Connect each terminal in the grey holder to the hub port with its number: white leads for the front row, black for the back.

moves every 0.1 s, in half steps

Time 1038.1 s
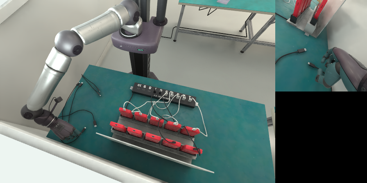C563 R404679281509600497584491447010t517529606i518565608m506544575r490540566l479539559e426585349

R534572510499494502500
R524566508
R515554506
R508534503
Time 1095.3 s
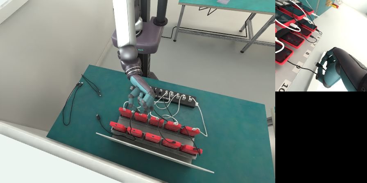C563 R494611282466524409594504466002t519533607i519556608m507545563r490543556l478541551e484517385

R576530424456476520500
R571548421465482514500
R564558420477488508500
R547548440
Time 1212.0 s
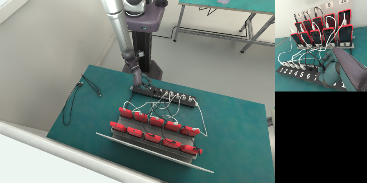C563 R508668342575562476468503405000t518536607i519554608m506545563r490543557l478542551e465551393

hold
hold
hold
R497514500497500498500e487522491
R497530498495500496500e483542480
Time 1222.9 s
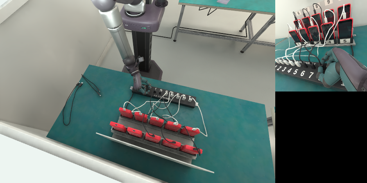C563 R508677341575560471467496406000t519536606i519554609m506545563r490543556l479542550e461564388

R498516506510526483500
R500516507513524485500
R501516506517520487500
R502516504516512492500
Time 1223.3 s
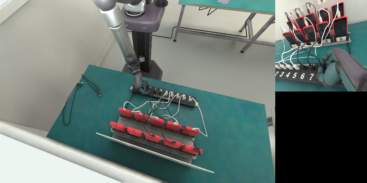C563 R508677341573560467458502409000t518536606i519554609m506545563r490543556l479542550e462563388

R502516504512504497500
R502516504504494498500e487514498
R502516507496486499500e479524495
R502516507494486498500e475528494
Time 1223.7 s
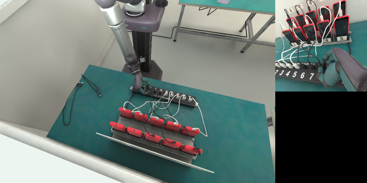C563 R508677341573562471461503408000t518536606i519554609m506545563r490543556l479542550e463561388

Re480528493
hold
hold
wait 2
R500516503503492500500
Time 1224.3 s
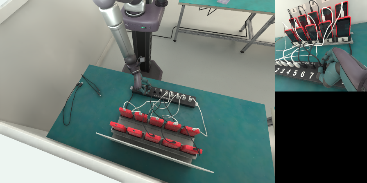C563 R508677341573562472463501407000t518536606i519554608m506545563r490543556l479542549e462562388

R503516502502484504500
R502516504499480504500
R501516506494482501500
R500516507492490494500
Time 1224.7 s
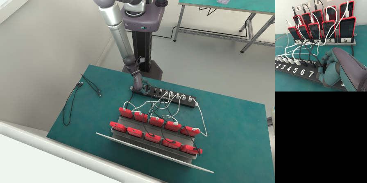C563 R508678341573565477471499404000t518536606i519554608m506545563r490543556l479542549e462561389

R498516506491500488500
R498516506493510485500
R498518506496518482500
R498518506503522480500
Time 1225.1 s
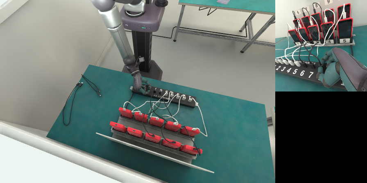C563 R508678341574561471467496406000t518536606i519554609m506545563r490543556l479542550e461564388

R498518506507526480500
R500518507513524482500
R501518506515520486500
R502518507514512491500
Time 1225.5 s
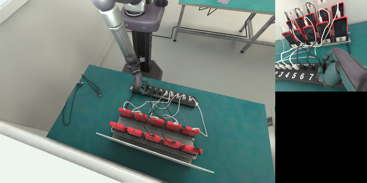C563 R507678341572561467458501409000t518535607i519554609m506545563r490544556l479542550e461564388

R504518505512502494500
R504518505505492496500
R502518507497486498500
R502518507494488495500
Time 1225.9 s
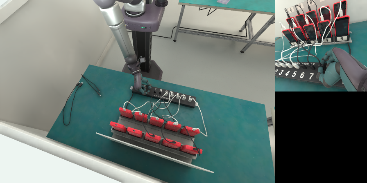C563 R508678341572563471461502408000t518535607i519554608m506545563r490543556l479542549e462562388

hold
R501518506
hold
hold
hold
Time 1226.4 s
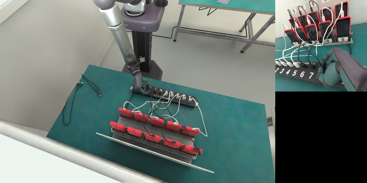C563 R508678341573563471463500407000t518536607i519554608m506545563r490543556l479542549e462563388

R502518504502494497500
R504518505503488500500
R504518505500486500500
R504518505495488496500e476528495
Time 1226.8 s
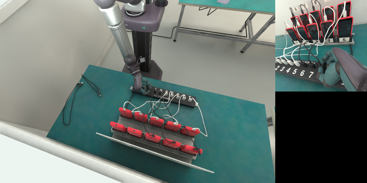C563 R508678341572564475467500406000t518536607i519554608m506545563r490543556l479541549e462562388

R501518506493492492500
R500518507492498487500
R498518506496506485500
R498518506497510483500
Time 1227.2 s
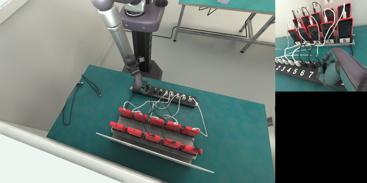C563 R508678341573562472467497406000t518536607i519554608m506545563r490543556l479541549e460564388

R498520506503514482500
R501520506506516482500
R501520506510516483500
R501520506512514487500
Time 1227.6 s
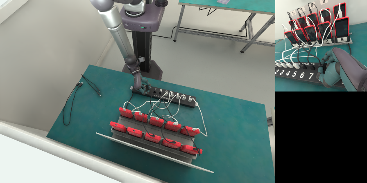C563 R508678341573560469461500408000t518535607i519554609m506545563r490544556l479542549e460564388

R504520505513508489500
R504520505510502493500
R504520505505496494500
R504520508496492495500
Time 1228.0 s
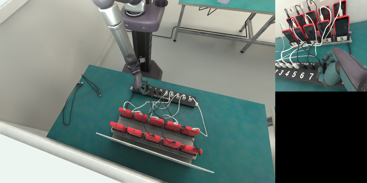C563 R508678341573563471461503408000t518535607i519554609m506545563r490544556l479542550e461562389

hold
R502518507496496492500
R502518507499498492500
hold
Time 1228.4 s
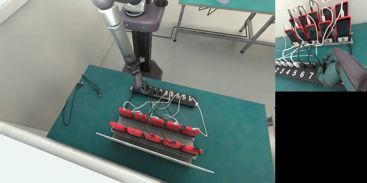C563 R508678341573562472464500407000t518536607i519554608m506545563r490543556l479542549e461563388

hold
hold
R502510504501500496500
R500502503500498500500t502515491i503486490l500500501
R500500503t501506497i501495497
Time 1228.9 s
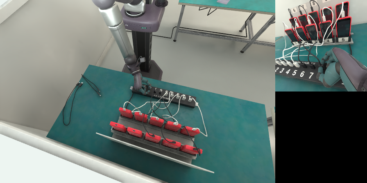C563 R508678341572564472464500407000t518535607i519554609m506545563r490543556l479542549e461562388

Rt500499500i500501500l501500500
R498500503498500496500t500496500i500503500l499500500
R498500503t500494502i499505500l500501500
Rt500492500i498511499m500499505r500498503l500499504
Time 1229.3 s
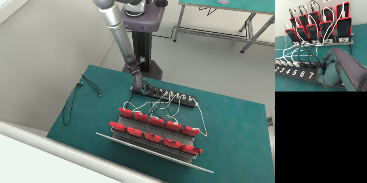C563 R508678341572563472465499406006t517531608i518558609m506545563r490543556l479542549e461562389

Rt500497499i499508499m500499506r500499503l501497508
Rm500500506r500499505l500497508
R497504500m500500506r501499503l499499508
R489508504499500494500t500501500m500499505r501497504l498501509
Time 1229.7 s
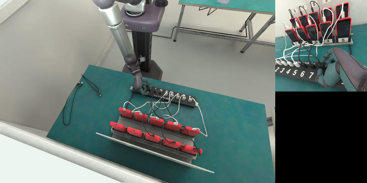C563 R508677341572563472464499407010t517529606i518565608m506544571r490541562l480538557e461562389

R481510509500500493500m500499504r501498503l498501509
R472508511r500499503
R465502511l498502505
R462496514500500497500r499500501l499501504e468498513
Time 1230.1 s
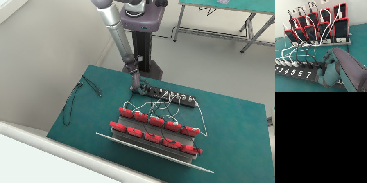C563 R505677342573563472464500407010t517529606i518565608m506543574r491540566l479539563e459562389

R463490517l499501503e468492516
R464482526500500500500l499501503e469484522
R464474538e471474526
R470464550l499500500
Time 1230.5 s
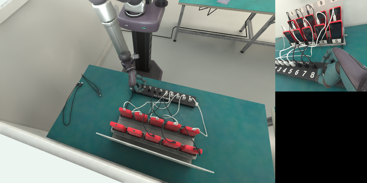C563 R499675346572563472464500407010t517529606i518565608m506543574r490540567l478540566e455560392

R476456559l501500497
R487450562l501500496
R495448561
R500460547
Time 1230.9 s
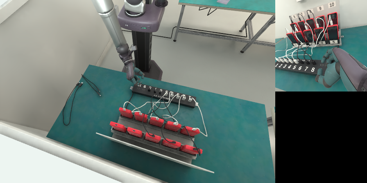C563 R497667355573563472464500407009t517529606i518565608m506543574r490540566l478540562e453553397

Rl500500498
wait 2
Rl501499499
hold
R501492506
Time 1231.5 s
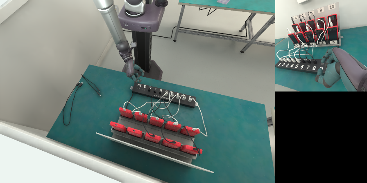C563 R497665357573563472464500407009t517529606i518565608m506543574r490540566l479539560e453550399

R504464518t500503499i500497499m500500499r500501499l500500499
R509430532t500501500i500499500m500501500r500501500
R510400540t500504499i500496499m500500499r500500499l500500499
R512384541t500499500i500500501m500500501r500500501l501500500
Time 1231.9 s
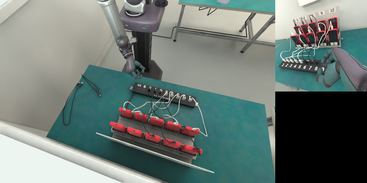C563 R498658361573563472464500407007t518531606i518563607m507544573r490540566l479539559e456542405

R510378537t500503499i500497499m500500499r500500499e542386622
R509382532t500499501i500500501m500500501r500500501l500500501
R505412524
hold
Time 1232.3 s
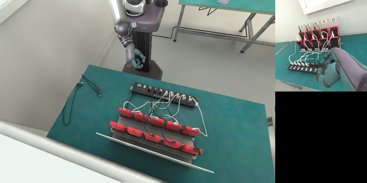C563 R500640365573563472464500407006t518532606i518562608m507543574r490540566l479539560e463525423

hold
hold
hold
hold
B501499500
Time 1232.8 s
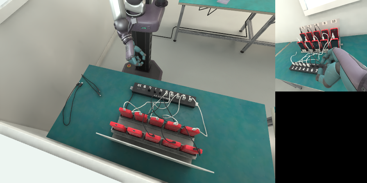C563 R500638366573563472464500407006t518531607i518562608m507543574r490540567l478539560e464523426

B506493500
R499498502 B516481500
B526469500
B533461500
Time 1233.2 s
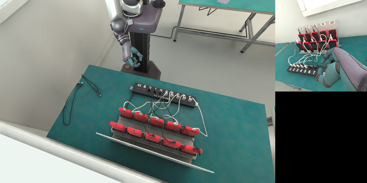C563 R493637363573563472464500407006t518531607i518562608m507543574r490540567l478539560e456523423

B534460500
B529465500
B520476500
B509489500
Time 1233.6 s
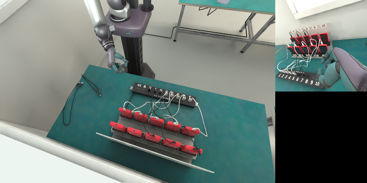C563 R474638355573562472464500407006t518531607i518562608m507543574r490540567l478539560e439523416

hold
hold
hold
hold
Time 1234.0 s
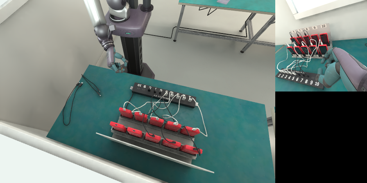C563 R475637355573563472464500407006t518531607i518562608m507543574r490540567l478539560e439523415

hold
hold
hold
R480498500501488506500
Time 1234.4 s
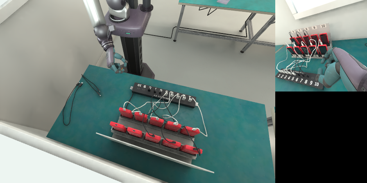C563 R474638355573563472464500407006t518531607i518562608m507543574r490540567l478539560e439523415

R456498500502476514500
R431502496503466520500
R415508497504460525500
R408516497503458527500
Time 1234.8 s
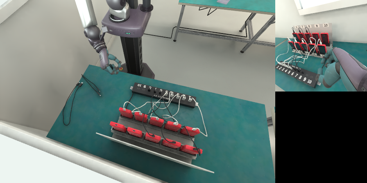C563 R465638354570570485481499402006t518531607i518562608m507543574r490540567l478539560e435522418

R402522498501456528500
R400526498500456527500
R396528500497456528500
R393530501497456528500
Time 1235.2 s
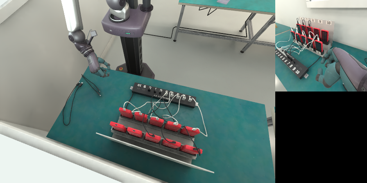C563 R450643354561579500504497400006t518531607i518562608m507543574r490540567l478539560e430525417

R392532502495456526500
R392534502494454528500
R390536501493454527500
R390538501491454526500
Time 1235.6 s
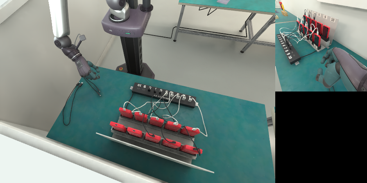C563 R433648354548587510528496404006t518531607i518562608m507543574r490540567l478539560e424530413

R391540499489456524500
R392542502488456523500
R393542501485456524500
R393542503483456523500
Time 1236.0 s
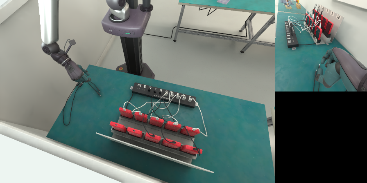C563 R416655354534593514550495413006t518531607i518562608m507543574r490540567l478539560e417537408

R393544503483456523500e453558476
R396546503482456521500e452562477
R399548503480456520500e451564479
R402550502480456517500
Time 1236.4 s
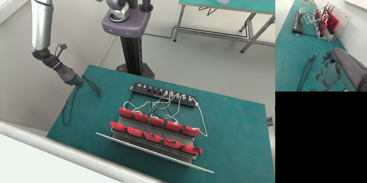C563 R399662355521597511569493428006t518531607i518562608m507543574r490540567l478539560e409546405

R405552504478456516500
R409554505478456516500
R415556504477456515500
R423564503479460512500
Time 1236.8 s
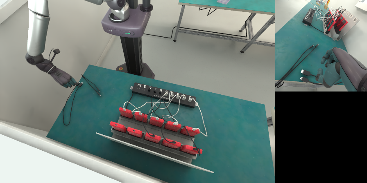C563 R385670355512599503584492446006t518531607i518562608m507543574r490540567l478539560e401557404

R435570504481466509500
R455556504488478506500
hold
hold
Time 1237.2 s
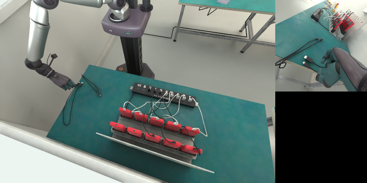C563 R378679355509600498590491457006t518531607i518562608m507543574r490540567l478539560e395568404

hold
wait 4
R504498501
hold
hold
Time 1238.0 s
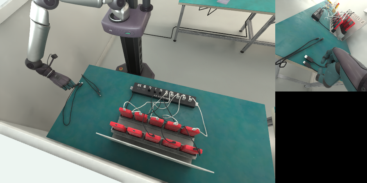C563 R378679355508600498590492457006t518531607i518562608m507543574r490540567l478539560e395568404

hold
hold
R505526504
R507550508498500499500
R508564509
